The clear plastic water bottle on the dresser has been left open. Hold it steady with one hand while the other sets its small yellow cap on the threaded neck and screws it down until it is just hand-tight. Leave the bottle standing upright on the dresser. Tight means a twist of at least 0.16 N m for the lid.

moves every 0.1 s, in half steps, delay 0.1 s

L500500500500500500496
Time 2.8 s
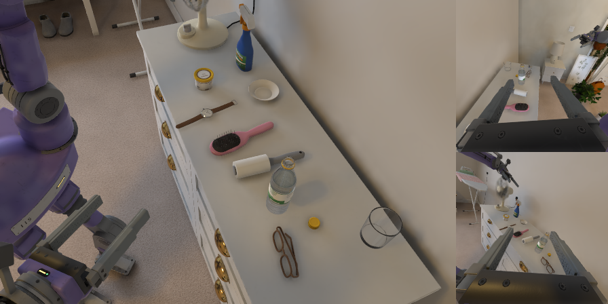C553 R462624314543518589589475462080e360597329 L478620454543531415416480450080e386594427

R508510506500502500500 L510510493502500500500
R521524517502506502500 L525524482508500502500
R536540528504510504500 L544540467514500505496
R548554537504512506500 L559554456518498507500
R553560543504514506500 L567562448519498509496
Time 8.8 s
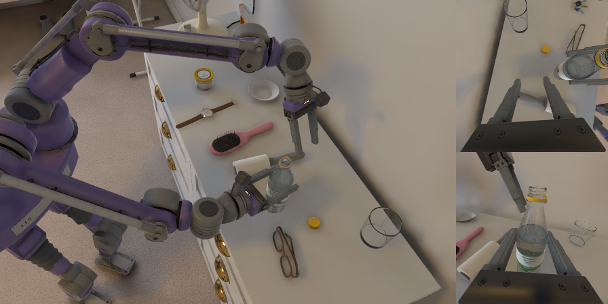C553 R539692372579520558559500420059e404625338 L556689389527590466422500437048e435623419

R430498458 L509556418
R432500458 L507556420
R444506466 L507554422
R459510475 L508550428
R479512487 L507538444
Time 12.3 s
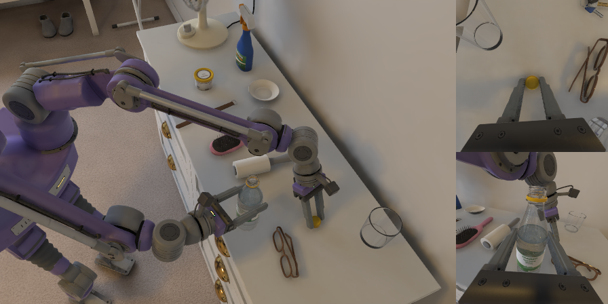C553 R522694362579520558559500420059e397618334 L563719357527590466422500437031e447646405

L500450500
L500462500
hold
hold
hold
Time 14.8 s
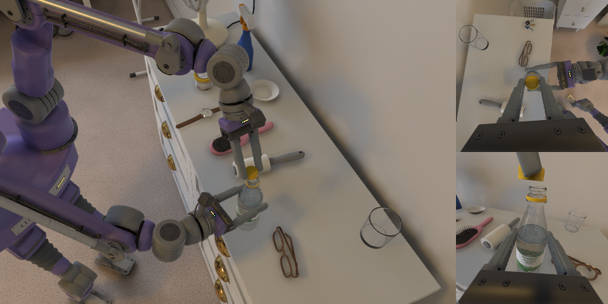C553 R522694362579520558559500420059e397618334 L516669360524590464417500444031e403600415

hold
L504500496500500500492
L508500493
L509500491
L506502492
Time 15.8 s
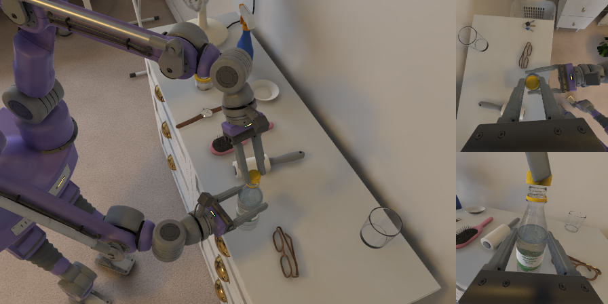C553 R522694362579520558559500420059e397618334 L518670358524590464417500444031e405601414

L502510500
L500508500
hold
L500500500
hold
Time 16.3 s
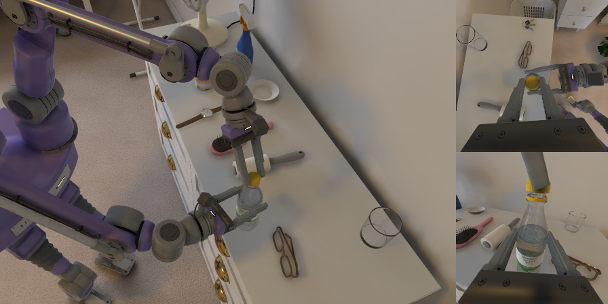C553 R522694362579520558559500420059e397618334 L518671358524590464417500444031e405601414

hold
L500502500
L500504500500500500510
hold
hold
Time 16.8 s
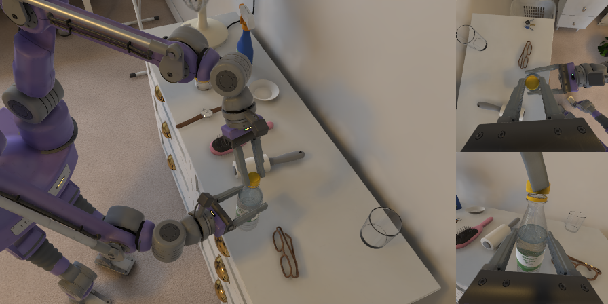C553 R522694362579520558559500420059e397618334 L518672358524590464417500444031e405601414

hold
hold
hold
hold
hold
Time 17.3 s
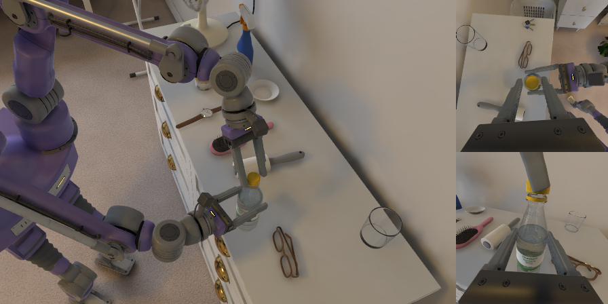C553 R522694362579520558559500420059e397618334 L518672358524590464417500444041e405601414

hold
L500502502510498507500
L500502502521498513500
L500502500525500516500
L500502500525500518500
L500502504525500518500
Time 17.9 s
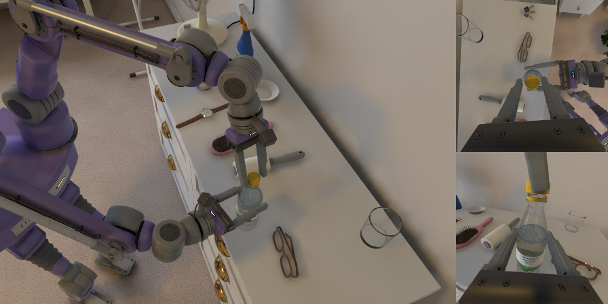C553 R522694362579520558559500420059e397618334 L518672358514597480417500444041e413606409

L500502502525500518493
L498502502525500518500
L498502502525500516500
L498502502515500509500
L500502500506500502493
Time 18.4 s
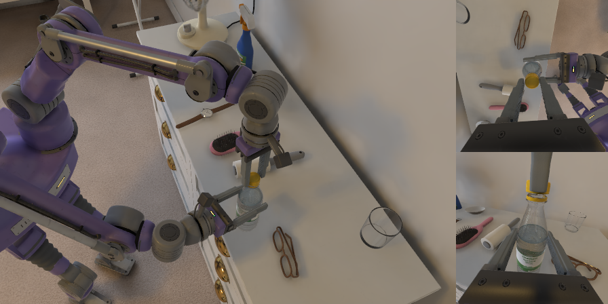C553 R522694362579520558559500420059e397618334 L517673359500600500417500444034e423615402

hold
L502500500500500500493
hold
L502500500500500500493
hold
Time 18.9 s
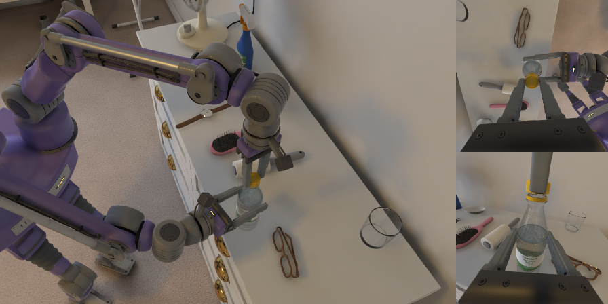C553 R522694362579520558559500420059e397618334 L517673359500600500417500444031e424616402

L502502500500506500500
L502502500500532500500
L502502500500562500500
L500502500500588500500
L500502500500602500500
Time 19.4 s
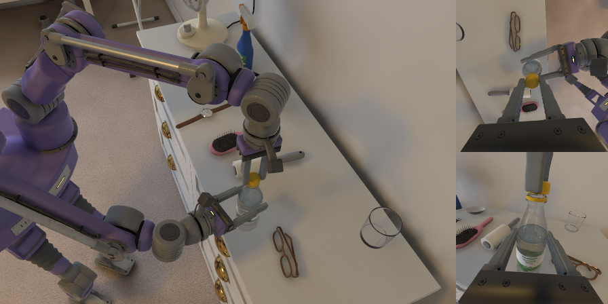C553 R522694362579520558559500420059e397618334 L517673359500600500402500481031e424616402

L502502500500608500500
L502502500500610500500
L502502500500610502500
L500502500500610500500
L500502500500610500500
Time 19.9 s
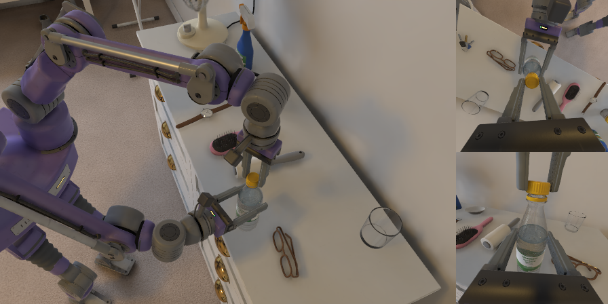C553 R522694362579520558559500420059e397618334 L517673359500600500432500573031e423615402

L500502500500610500500
L502502500500610500500
L500502500502610500500
L500502500502610500500
L500502500500610500500
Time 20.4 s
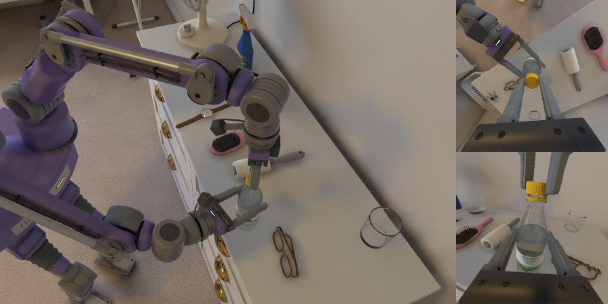C553 R522694362579520558559500420059e397618334 L517673359500600500526500597031e423615402

L502502502500610500500
L502502502502610500500
L502502500502610500500
L500502500500610500500
L500502500500610500500
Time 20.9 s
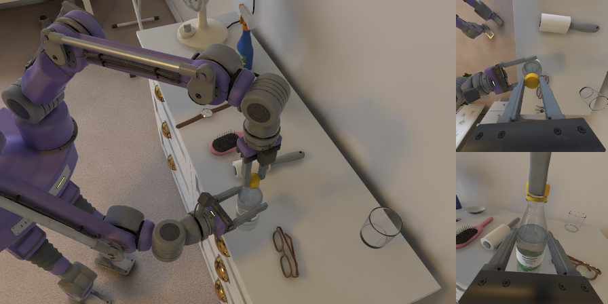C553 R522694362579520558559500420059e397618334 L517673359500600500596500529031e424616402

L502502500500610500500
L502502500500610500500
L502502500500610500500
L500502500500610498500
L500502500500606498500
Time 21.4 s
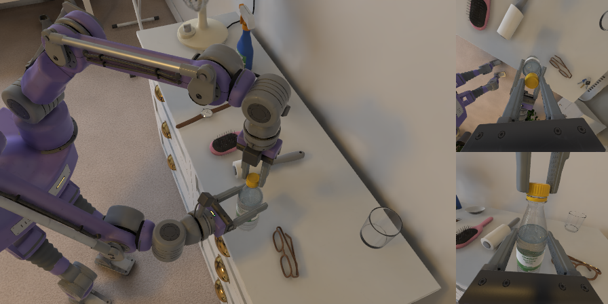C553 R522694362579520558559500419059e397618334 L517673359500600500576500435031e424616402

L502502500500586500500
L502500500500560500500
L502500500500534500500
R500502500498498500506
hold
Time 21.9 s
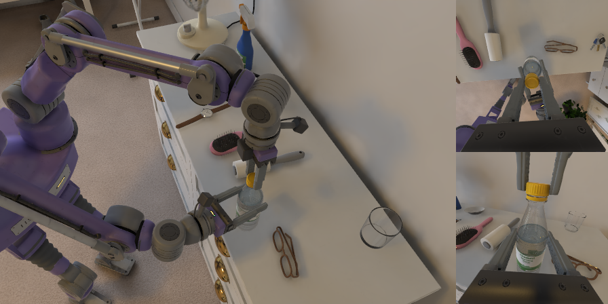C553 R522695362579520558559500419059e397618334 L517673359500600500538500407031e424616402

hold
hold
hold
R500500500500500500506
hold
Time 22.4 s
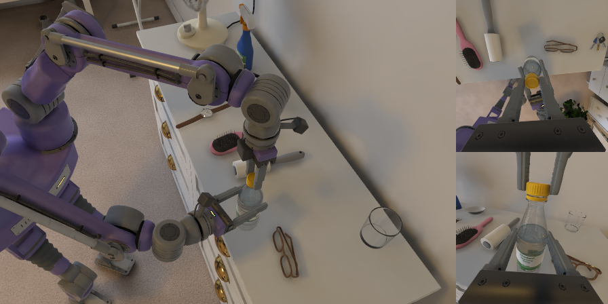C553 R522695362579520558559500419058e397618334 L517673359500600500537500407031e424616402

hold
L500500500500508500500
L500500500500516500500
L500500500500518500500
L500500500500518500500
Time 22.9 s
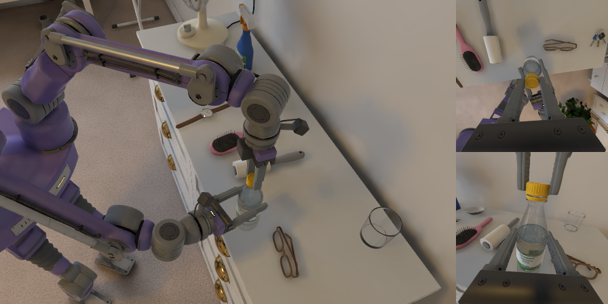C553 R522695362580520557558500419058e397618334 L517673359500600500530500405031e424616402

hold
hold
hold
R500502502500496500523 L500500500500504500515
hold
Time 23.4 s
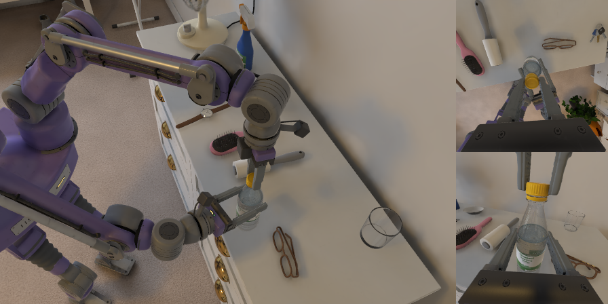C553 R522695362580520557558500419058e397618334 L517673359500600500527500404031e424616402

hold
hold
hold
hold
R494498496 L500494502
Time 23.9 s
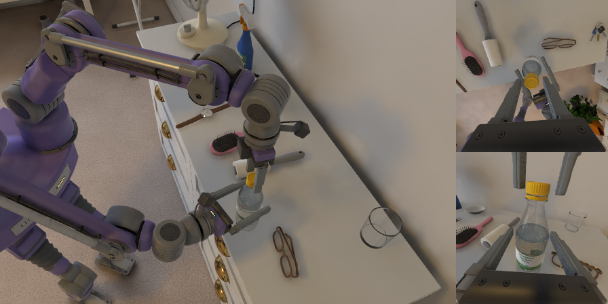C553 R522695362579520558559500420080e397618334 L517673359500600500525500403046e424616402

R487496489 L498480506
R473492480 L495466518496494496500
R458486469 L494462534491486487500
R444478460 L491466546487480483500
R439472456 L489474549485478481500
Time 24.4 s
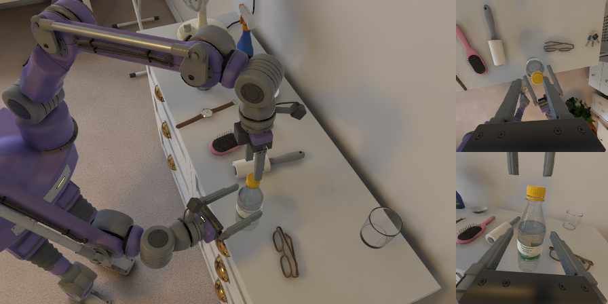C553 R513692356579520558559500420080e392613332 L516666365507600495533492406046e416608408

R439466454 L491480554485476479500
R441462456 L491484554485476479500
R446462461 L491486556485476479500
R460466469 L491488556485476479500
R475478482 L491490552487480481500
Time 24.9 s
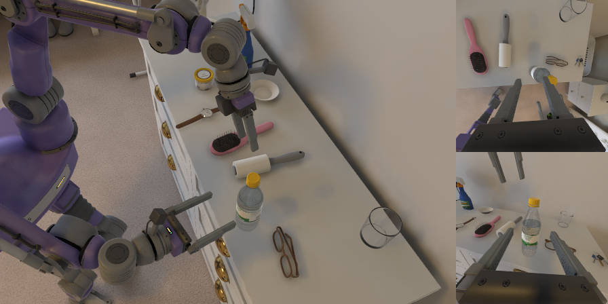C553 R498682345579520558559500420080e378605330 L514661380529595485550472418046e396597418

R490490493 L494492540489484483500
L496496526493488490500
hold
hold
hold
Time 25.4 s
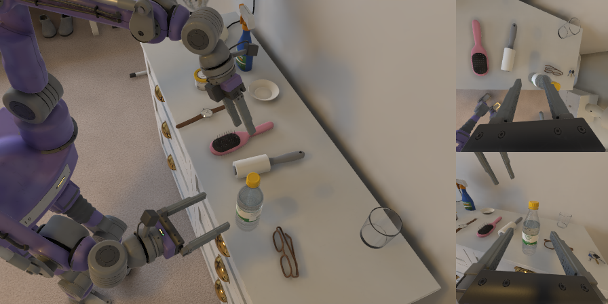C553 R497681344579520558559500420080e377604330 L513660386538591482554463424046e388594420

L500500500
hold
hold
hold
hold
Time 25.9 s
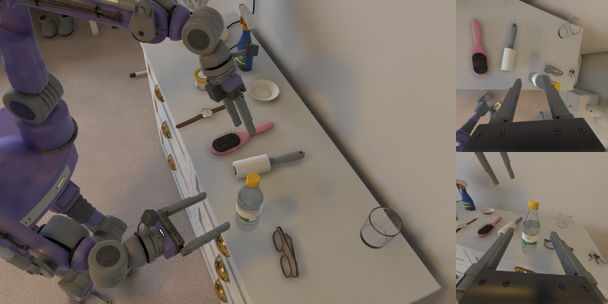C553 R497681344579520558559500420080e377604330 L513660386538591483554463424046e388595420

hold
hold
hold
hold
hold
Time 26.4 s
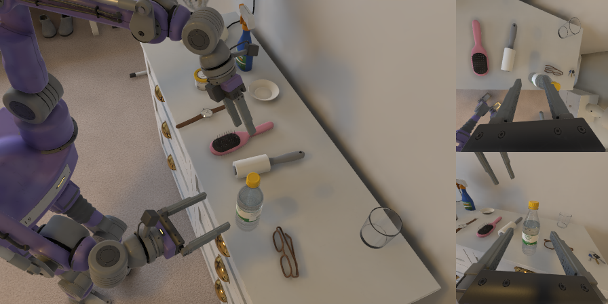C553 R497681344579520558559500420080e377604330 L513660386538591483554463424046e388595420

done
